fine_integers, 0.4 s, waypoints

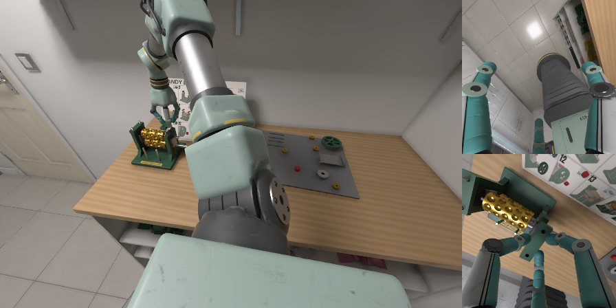R 398 -655 188, 6 -3 -100, -100 -1 -6, 27, tips 0 -24 146, 19 10 145, -16 9 144. L 452 11 433, 0 0 -100, 0 -100 0, 142, tips 0 82 147, 71 -41 147, -71 -41 147. Base. Head -80 42. Camera 41 -86 581, 13 -73 -67, -98 -18 0
39798,-65523,18799,-22104,21961,-1012,2667,0,-2389,14593,1856,1028,14491,-1636,946,14393,45244,1060,43264,-31398,-6,34,14210,0,8199,14658,7109,-4104,14653,-7108,-4103,14654,0,0,0,-13937,7340

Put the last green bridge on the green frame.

39789,-65500,17725,-22096,22117,-877,1060,0,-1559,14272,1939,751,14451,-1588,408,14241,45256,1053,43276,-31400,-5,30,14210,0,8201,14657,7110,-4105,14653,-7109,-4104,14653,67,65,-4,-13922,7340
